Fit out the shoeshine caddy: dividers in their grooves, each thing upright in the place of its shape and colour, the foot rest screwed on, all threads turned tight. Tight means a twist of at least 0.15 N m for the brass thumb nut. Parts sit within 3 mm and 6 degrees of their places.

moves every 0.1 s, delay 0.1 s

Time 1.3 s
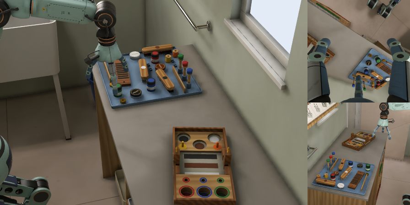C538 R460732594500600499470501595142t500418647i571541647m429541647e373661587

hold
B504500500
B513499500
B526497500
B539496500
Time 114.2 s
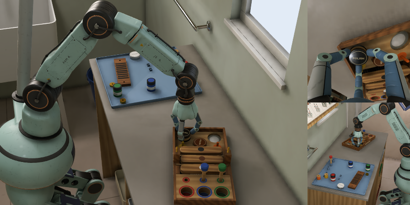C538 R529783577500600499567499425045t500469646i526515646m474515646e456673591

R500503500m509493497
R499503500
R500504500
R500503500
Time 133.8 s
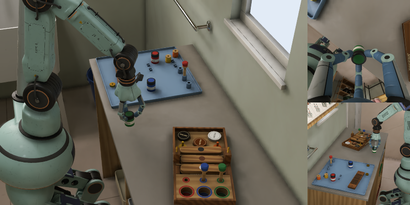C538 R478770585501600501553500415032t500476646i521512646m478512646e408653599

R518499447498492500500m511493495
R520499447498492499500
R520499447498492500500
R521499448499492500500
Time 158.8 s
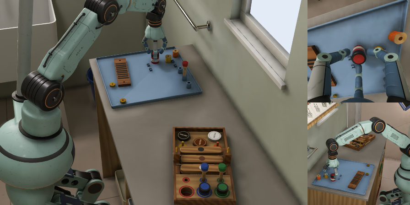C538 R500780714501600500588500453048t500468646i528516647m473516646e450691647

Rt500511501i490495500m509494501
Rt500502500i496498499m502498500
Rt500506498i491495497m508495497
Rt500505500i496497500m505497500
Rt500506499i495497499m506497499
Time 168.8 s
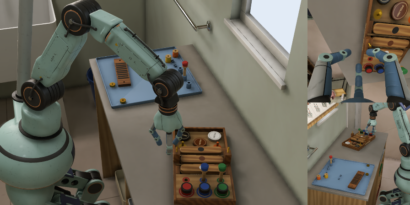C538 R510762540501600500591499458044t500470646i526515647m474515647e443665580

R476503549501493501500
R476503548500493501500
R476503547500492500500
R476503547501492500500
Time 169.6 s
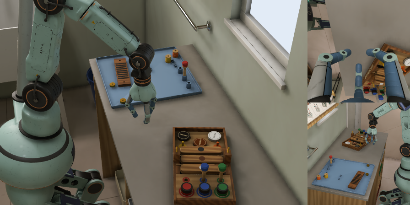C538 R489764582501600499598499480044t500470646i526515647m474515647e418655597

R476503547501492500500
R477503547501492500500
R477503548501492501500
R477503548501492501500
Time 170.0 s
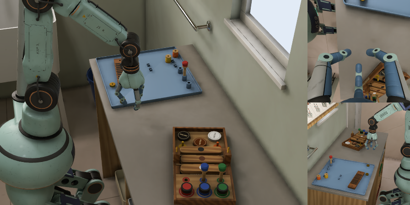C538 R479765603501600499600499492044t500470646i526515647m474515647e407653597

R477502548502492501500
R477502548502493501500
R477503548501493500500
R477503548501493500500
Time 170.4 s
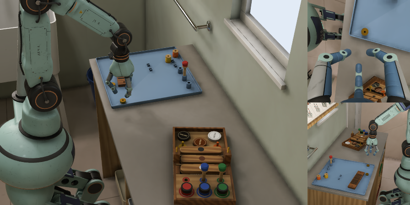C538 R468767624501600499600499504044t500470646i526515647m474515647e404653594

R476503549501493501500
R477503549501493501500
R477503549501493501500
R477504549502493501500
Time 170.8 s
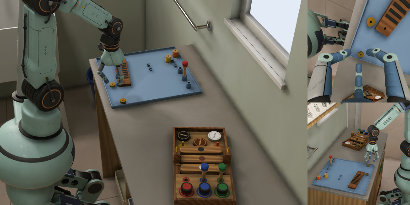C538 R457768645502600499599499515044t500470646i526515647m474515647e409653593

R477508548502494501500
R478513547501495501500
R480518542501495501500
R485525533501496501500
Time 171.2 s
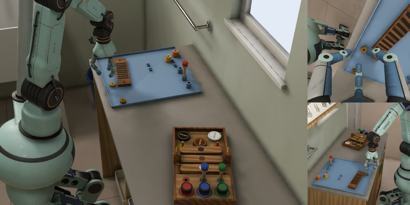C538 R447772666501600499597499524044t500470646i526515647m474515647e417655602

R490527522501497500500
R496522511501498500500
R499514504
R500507501
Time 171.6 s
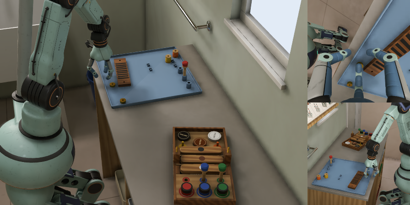C538 R443782674501600500596499528044t500470646i526515647m474515647e422658614

hold
R501500500
hold
hold
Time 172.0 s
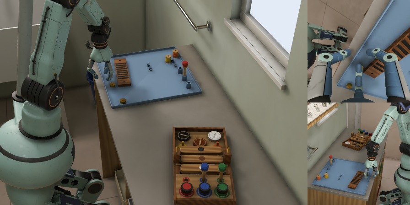C538 R443783674501600500596499528044t500470646i526515647m474515647e423659615

Rt500503500i497498500m503498500
Rt500505500i496497500m505497500
Ri496497500
Rt500502500i498499500m501499500
Rt500503499i495497498m505497498
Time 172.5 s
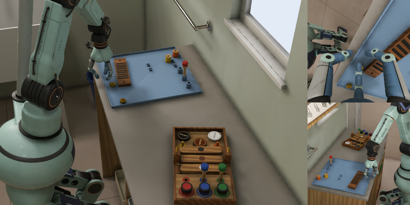C538 R443783674501600500596499528034t500475646i522512647m478513647e423659615

Rt500502500i498499500m502499500
Rt500502500i496498499m504498499
Rt500506498i492496497m508496497
R500501500t500500501i501501500m499500500
R500505500t500499501i503502501
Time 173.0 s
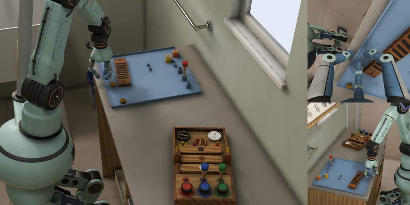C538 R443783674501600500596499528025t500478646i517510645m483510645e423659615

R500510500
R500512500
R500510500m499501501
R498506499
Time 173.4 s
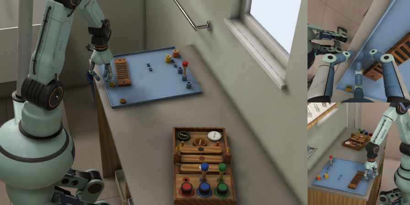C538 R443787674501600500596499527029t500477647i520512646m480511646e424660618

R495502498
R493500498
R492500498
R492501498
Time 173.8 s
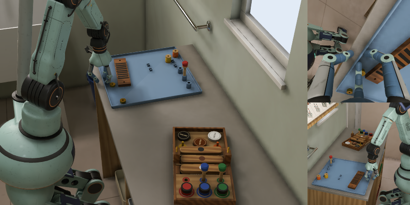C538 R442788673501600501596499528031t500477647i520513646m480513647e424660618

R492500497i500498501
R492500497m500498500
R492501497i500497500m500497499
R492501498
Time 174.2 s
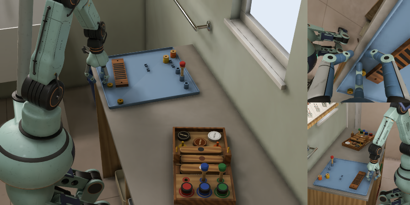C538 R439788672501600501596499528031t500477647i520513647m480513647e423659617

R491500498
R491500498i500497500m501497500
R492500498
R496500499
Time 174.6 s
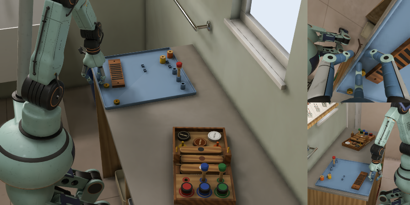C538 R435788672501600501596499528030t500477647i520512647m480512647e422659616

R501500500
hold
R501500501
Ri500501500m500501500
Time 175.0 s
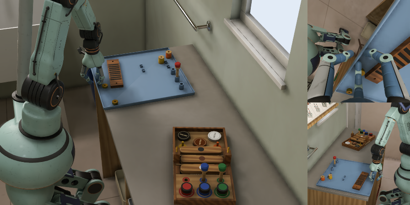C538 R434788671501600500596499528029t500477647i520510647m480510647e422659616

hold
Rt500497500i502503500m497503500
R500493500t500496500i503503500
R501483500m497502500
R508470500
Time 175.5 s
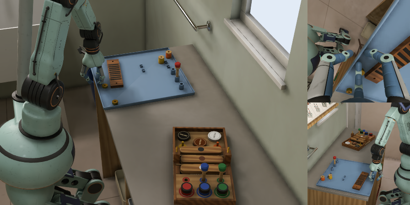C538 R435787672501600501596499528033t500475647i521512647m479512647e421658615

R517460501
R528460501
R538467502
R545475503
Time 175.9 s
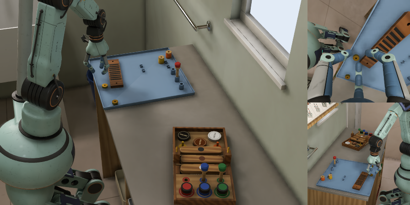C538 R442772672501600501596499528037t500473647i523513647m477513647e418656606

R548480503499500500500
R550485502
R551488502
R553491502
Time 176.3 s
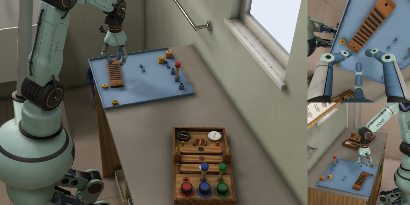C538 R462762672500600500596500528037t500473647i523513647m477513647e421657608

R553493502
R552493503
R553493503500501499500
R553494503
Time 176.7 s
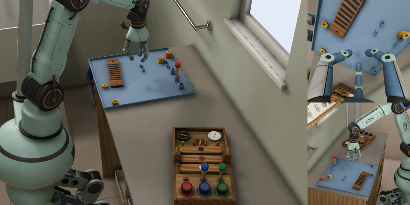C538 R485758673500600500596500528037t500473647i523513647m477513647e431661614

R552494502
R553495502
R552497502
R546504502
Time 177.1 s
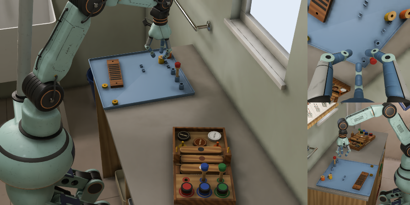C538 R508755674500600500596500527037t500473647i523513647m477513647e443669621

R538511502
R524514501
R510514500
R502509500
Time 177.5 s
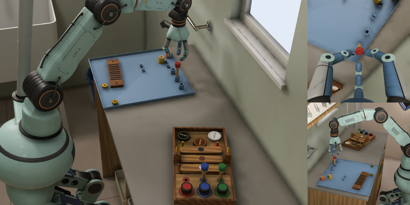C538 R525759675500600500596500527037t500473647i523513647m477513647e454680626

hold
hold
hold
hold
R499507500
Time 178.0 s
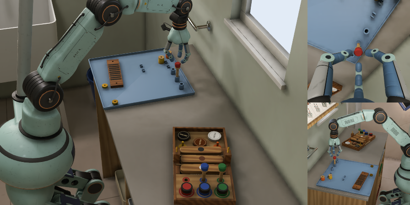C538 R525761675501600500596500527037t500473647i523513647m477513647e455680626

R499513500
R499515500
R500515500
R500512500
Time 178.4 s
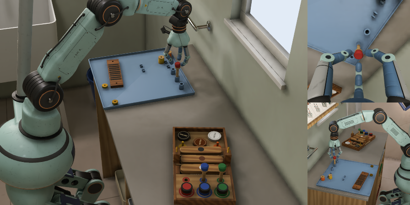C538 R525766675501600500596500527037t500473647i523513647m477513647e455681627

R500508500
R500504500
hold
hold
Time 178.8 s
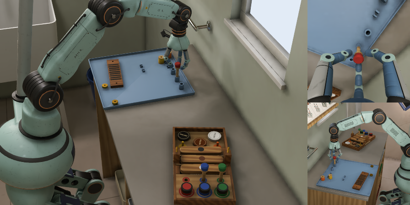C538 R525770675501600500596499527037t500473647i523513647m477513647e456682627

hold
Rt500511500i490494500m510495500
Rt500504499i495497498m505497498
Rt500504500i496498500m504498500
Rt500501499i498499499m502499499
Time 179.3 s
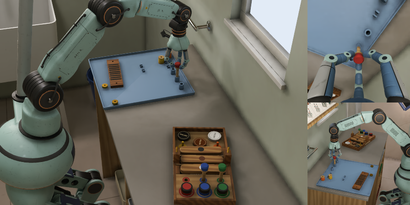C538 R525770675501600500596499527024t500479646i517510646m483510646e456682627

Rt500506498i494497498m505497498
Rt500504500i496498500m503498500
Rt500499500i499499500m501500500
Rt500502499i496497498m505497498
